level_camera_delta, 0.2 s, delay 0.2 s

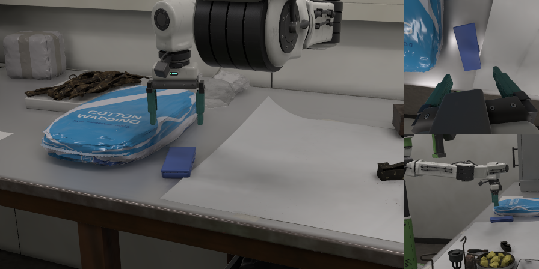R -66 428 1342, -1 100 0, 100 1 -9, 94. Camera 559, -1 33 94, 100 2 0

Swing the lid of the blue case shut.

done
